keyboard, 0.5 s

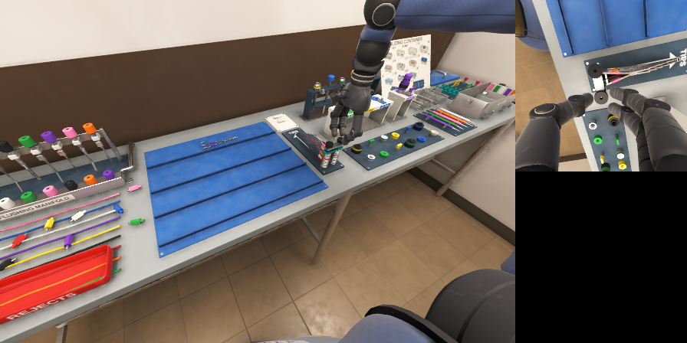R 290 406 593, 0 100 0, -18 0 98, 26, tips 0 -25 177, 15 24 178, -15 23 179. Base. Head -14 44. Camera 537, 0 70 71, 100 0 0

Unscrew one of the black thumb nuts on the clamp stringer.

> f9 e21
